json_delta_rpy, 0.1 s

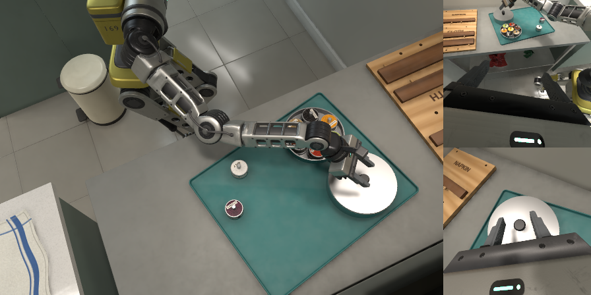R 676 -528 106, 70 -24 -67, -33 -95 0, 52. L 377 163 347, 18 -80 -58, -98 -12 -13, 110. Camera 374 -933 1142, -9 43 -90, 100 2 -9

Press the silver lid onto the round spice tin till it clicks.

{"right": {"position": {"x": 0.0, "y": -0.3, "z": -10.0}}}
